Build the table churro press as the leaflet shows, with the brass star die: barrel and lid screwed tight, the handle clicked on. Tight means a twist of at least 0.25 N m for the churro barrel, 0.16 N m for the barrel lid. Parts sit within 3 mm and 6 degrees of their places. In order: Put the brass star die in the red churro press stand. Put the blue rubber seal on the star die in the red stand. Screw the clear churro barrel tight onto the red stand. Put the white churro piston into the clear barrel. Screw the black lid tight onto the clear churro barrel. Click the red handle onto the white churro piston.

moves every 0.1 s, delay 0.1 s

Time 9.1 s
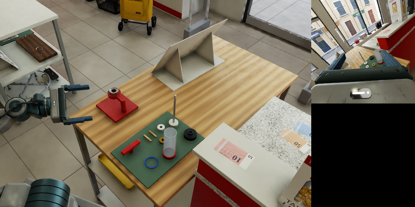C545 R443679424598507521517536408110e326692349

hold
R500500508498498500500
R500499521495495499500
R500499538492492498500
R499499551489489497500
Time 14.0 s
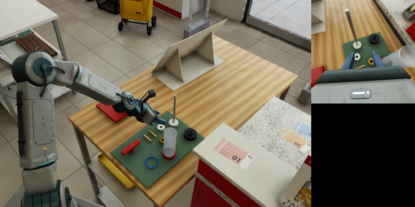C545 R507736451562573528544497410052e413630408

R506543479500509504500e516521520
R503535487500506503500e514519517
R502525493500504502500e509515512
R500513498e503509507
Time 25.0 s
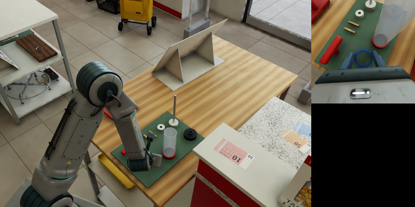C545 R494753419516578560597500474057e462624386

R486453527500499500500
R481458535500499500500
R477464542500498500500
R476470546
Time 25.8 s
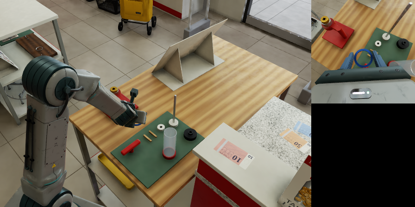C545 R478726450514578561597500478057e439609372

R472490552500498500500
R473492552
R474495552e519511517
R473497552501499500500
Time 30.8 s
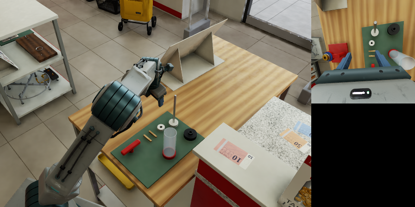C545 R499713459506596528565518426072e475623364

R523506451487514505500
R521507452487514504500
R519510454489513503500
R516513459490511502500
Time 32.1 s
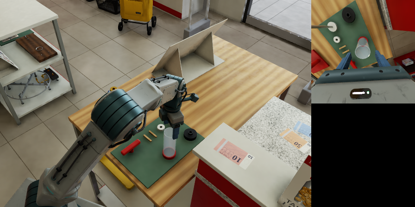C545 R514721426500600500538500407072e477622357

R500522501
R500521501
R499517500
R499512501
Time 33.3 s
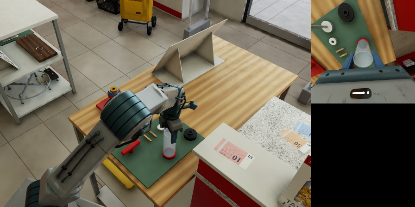C545 R513732427500600499538499407051e481626360

R500500500500500500490
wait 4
R499488501
R497476505500498500500
R492467519500494500500
R486467534500489500500
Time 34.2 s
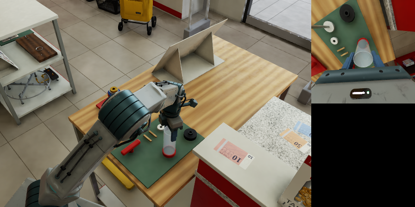C545 R513728427500600499539499408051e479625360

R481471545500487500500
R479476547500486500500
R477479548500485500500
R476481548500485500500
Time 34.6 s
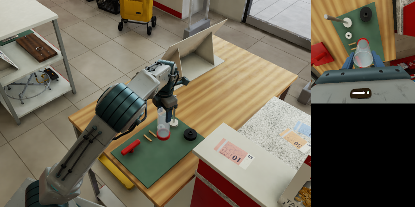C545 R506716443500600499553499415051e478626367

R473482548501485500500
R471483547501485500500
R469484546500485500500
R468485544500485500500
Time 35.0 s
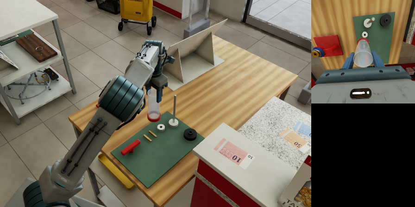C545 R496708462500600499570499429051e476630379

R465486543500485500500
R463485540501485500500
R459487538501486501500
R457487535500486500500
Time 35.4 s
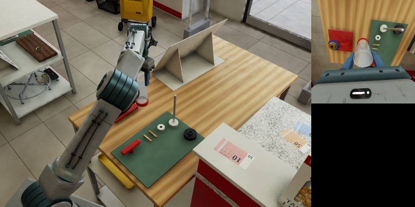C545 R482703480500600499584499445051e471636394

R454489533500485500500
R453490530500485500500
R455493525501487500500
R459496521501489500500e480512521
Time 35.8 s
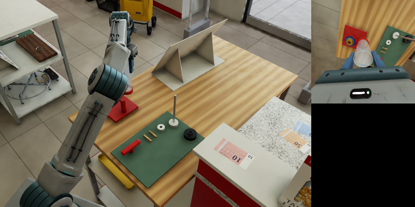C545 R464698494500600499593499464051e462641406

R468501515500492500500
R479505510
R490504504
hold
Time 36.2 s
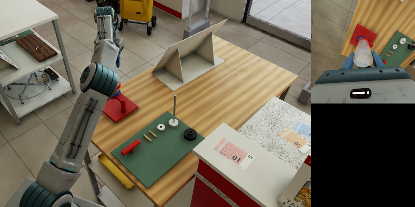C545 R450698501500600499597499475051e455646413

hold
hold
hold
R500506500
R500513500501499500500
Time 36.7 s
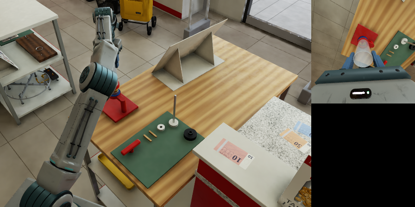C545 R450698501500600499597499475051e455646414

R500515501
R500511500
R499509500
R500509500
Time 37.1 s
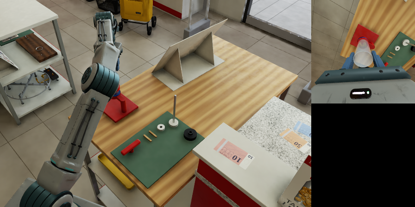C545 R450703501500600500597500475051e456646413

R500508500
R500506500
R500503500
hold
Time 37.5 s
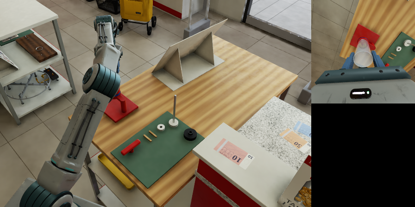C545 R449707501500600500597500475051e457647413

hold
R500501500500515501500
R500501500500531501500
R500501500500547501500
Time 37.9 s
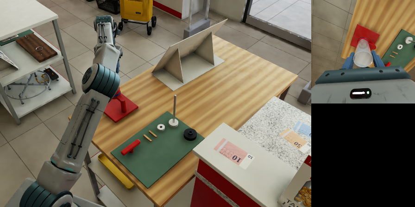C545 R449707501500600500593500463051e457647414

R500501500501557501500
R500501500501562501500
R500501500501562501500
R500501500501562501500e494494499
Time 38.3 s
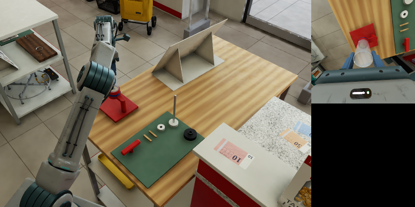C545 R450707501500600500539500408051e453644413

R499501500501562500500
R499501500501563500500
R500500500500563500500
R500500500500562500500
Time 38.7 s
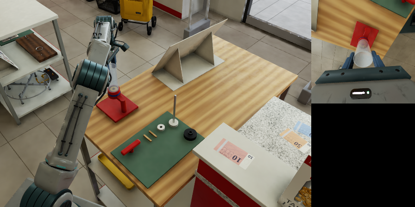C545 R450707501500600500455500411051e450642413

R500500500500562500500
R499500500500562500500
R499500500500563500500
R499500500500562500500
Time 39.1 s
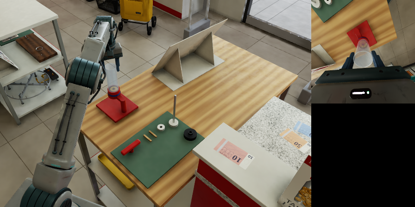C545 R450707501500600500403500477051e445640414

R499500500500562501500
R499500500500562501500e493498501
R499500501500563501500
R499500501500563501500
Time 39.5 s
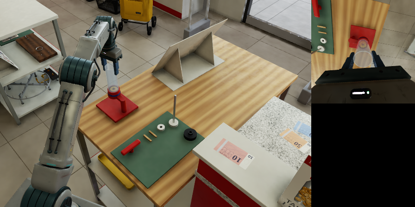C545 R449707501500600500420500560051e441639414

R499500501500562501500
R499500501501562501500
R499500500501562500500
R500500501500563500500
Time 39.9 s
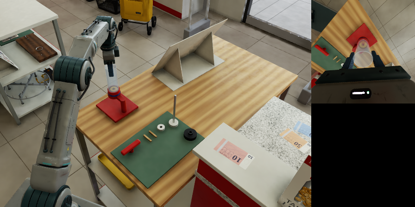C545 R449707501500600500495500600051e436638415

R500500500500563500500
R499500500500562500500
R499500500500560500500
R499500500500553500500
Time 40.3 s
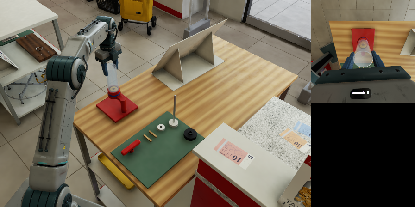C545 R450708501500600500574500568051e432638415

R499500500500542500500
R499500500500527500500
R499500500500514500514
R499500500500506500500
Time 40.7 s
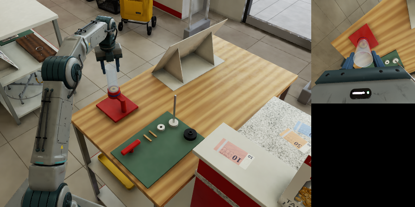C545 R450708501500600500598500522051e428639416

hold
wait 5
R501500500
hold
hold
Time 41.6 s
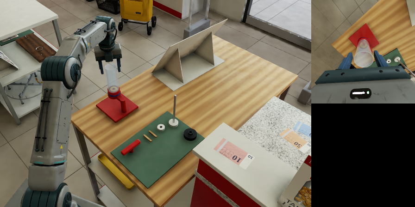C545 R449708501500600500598500519065e428639416

hold
R501500499500485500500
R502500499500468500500
R502500499501452500500e513497497
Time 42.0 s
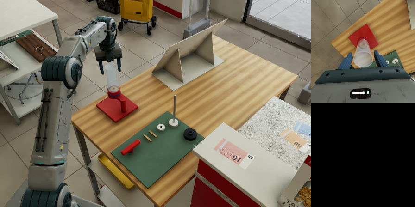C545 R450708501500600500595500532065e428639416

R500500500501444500500
R500499500500439500500
R500500500500438500500
R500500500500438500500
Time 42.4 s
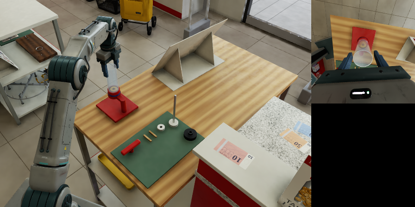C545 R450708501500600500544500590065e433638415

R500500499500438500500
R500499499500438499500
R500500500500438499500
R500500500500438500500
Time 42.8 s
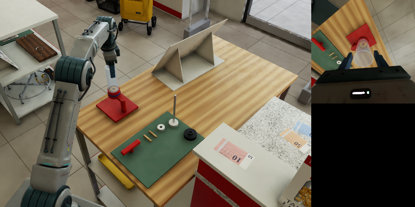C545 R450708501500600500460500592065e437638414

R500500500500438500500
R501500500500438500500
R500500499500438499500e514503498
R500500500500438499500
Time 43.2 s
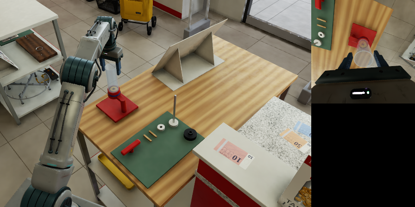C545 R450708501500600500404500528065e442639414

R500500500500438500500
R501500500500438500500
R500500500500438500500
R500500500500438500500
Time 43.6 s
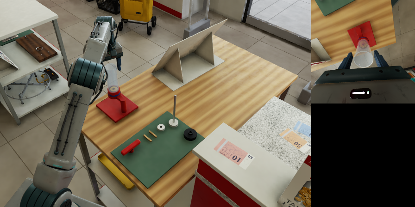C545 R450708501500600500417500445065e447641413

R500500500500438500500
R500500500501438500500
R500500500501438500500
R500500500500438499500
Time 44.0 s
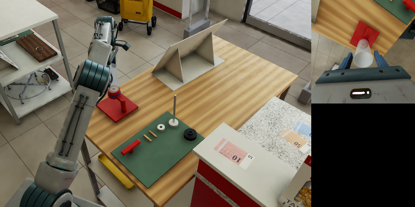C545 R450708501499600500489500401065e451642413

R500500500500438499500
R500500500500438500500e513508500
R500500500500439500500
R501500500500448500500
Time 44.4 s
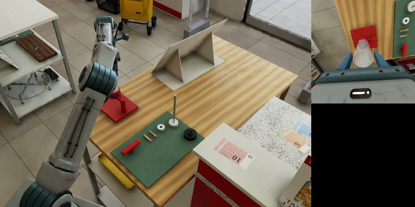C545 R450708501500600500569500427065e455645413

R499500500501459500500
R500500500501473500500
R500500500500485500460
R500500500500494500460
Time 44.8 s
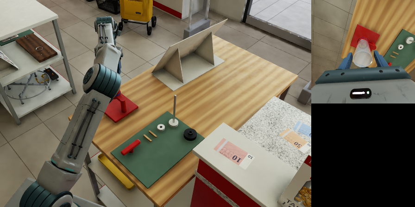C545 R450708501500600501596500471064e458647413

R500500500500499500460
R501500500500501500490
R501500499500501500490
R501500499500500500490
hold
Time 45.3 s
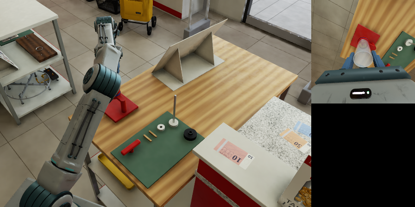C545 R449708501500600500596500474052e458647413

hold
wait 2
R501500500500515500500
R501500499500532500500
R501500499500548500500
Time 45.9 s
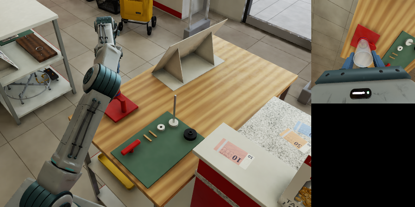C545 R449708501500600500595500468052e457647413

R501500499500557500500
R501500499500562501500
R501500499500563501500e493495500
R501500499500563501500
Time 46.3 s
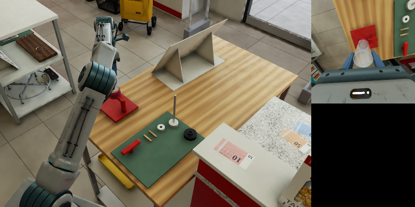C545 R450708501500600500548500412052e454644413

R501500499500563501500
R501500499500563501500
R501500499500563501500
R501500499500563501500
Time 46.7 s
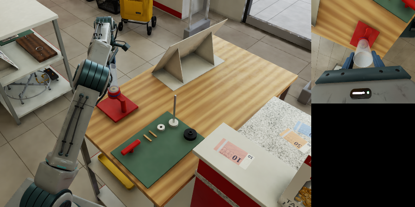C545 R450708501500600500464500407052e450642413

R501500499500563501500
R501500499500563501500
R501500499500563501500
R501500499500563501500
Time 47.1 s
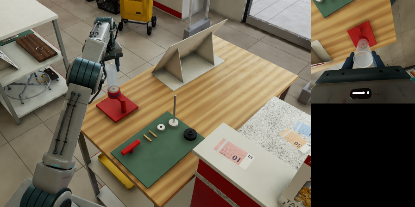C545 R450708501500600500405500468052e445640413

R501500500500563501500e493499501
R501500500500563501500
R501500500500562501500
R501500500500562501500
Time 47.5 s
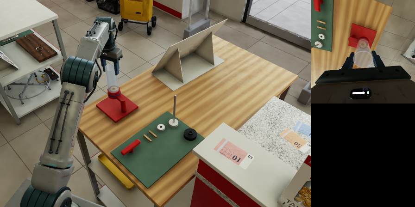C545 R450708501500600500415500552052e441639414

R501500500500563501500
R501500500500563501500
R501500500501562501500
R501500500501562501500
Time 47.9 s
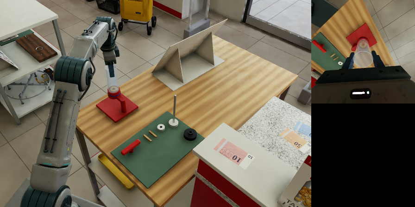C545 R450708501500600499485501599052e436639415

R502500500501562501500
R502500500501562500500
R502500500500561500500
R502501500500553500500
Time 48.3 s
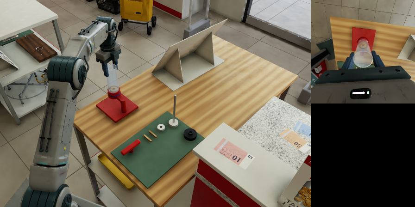C545 R450708501500600500566500575052e432639415

R502501500500542500500
R502501500500527500500
R502501500500514500514
R502501500500506500500
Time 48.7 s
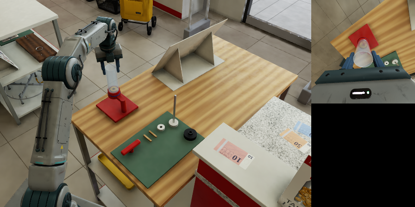C545 R450708501500600500597500524052e429639416

hold
hold
R499500499500497500500
R499499499500489500500
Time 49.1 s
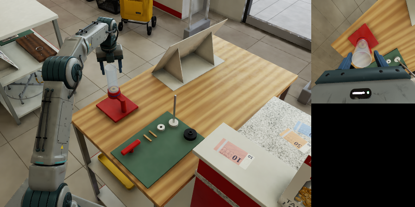C545 R450709501500600500598500519066e429639416

R500498500500479500500
R500498500500469500500
R500500500500462500500
R499500500500459500500
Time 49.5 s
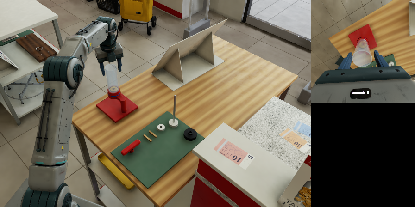C545 R450708501500600500590500543066e430639416

R500500500500459500500e511499497
R500499500500460500500
R501500499500464500500
R500500500500474500500
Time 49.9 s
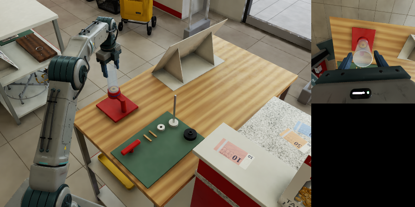C545 R450708501500600500552500585066e433638415

R499500500500486500460
R500500500500494500460
R500500500500498500460
R500500500500500500490
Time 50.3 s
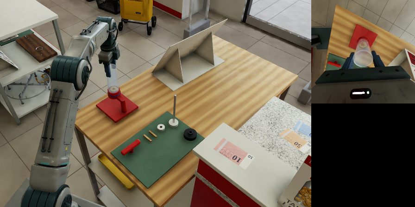C545 R450708501500600500528500596051e435638415

R500500500500503500490
R500501500500516500490
R500503500500532500500
R501504500500547500500
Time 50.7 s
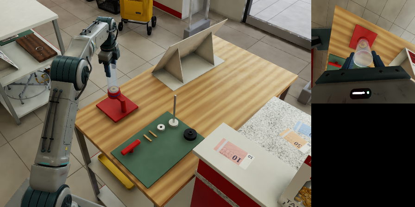C545 R450708501500600500536500593051e434638415

R501504500500555500500
R501504500500552500500
R501504501500543500500
R501504501500531500500
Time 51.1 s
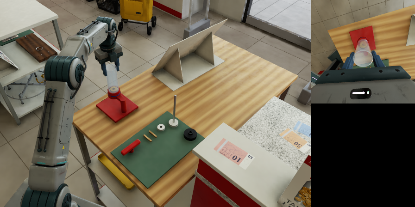C545 R450708501500600500587500550051e430638416

R501504501500520500500
R501504501500510500500
hold
hold
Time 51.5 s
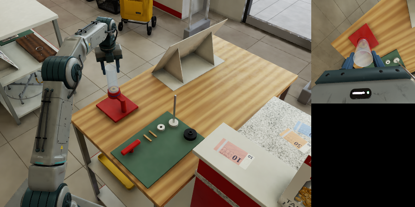C545 R450708501500600500598500522051e429639416

R501504501500507500500
R501504501500510500500
R501504501500509500500
hold
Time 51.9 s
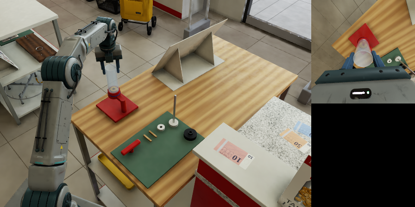C545 R450708501500600500599500515051e428639416

R502504500
hold
hold
R502504500500506500500
R502504500500511500500
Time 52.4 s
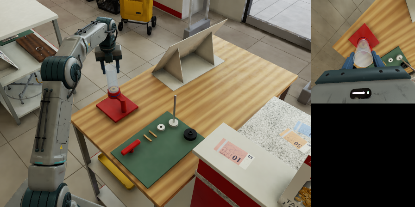C545 R450708501500600500599500512051e428639416

R501504500500510500500
hold
hold
R500500500500500500500
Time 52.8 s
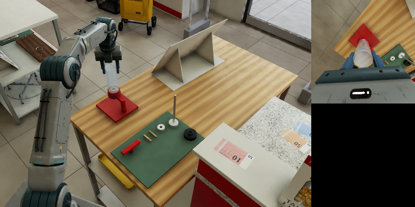C545 R450708501500600501600500505051e428638416

hold
hold
hold
R501500500500500500521
hold
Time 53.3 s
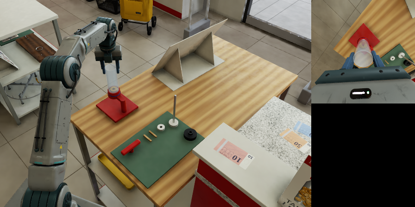C545 R450708501500600501600500505051e427638416

hold
hold
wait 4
R499500500500502500500
R499500500499503500500
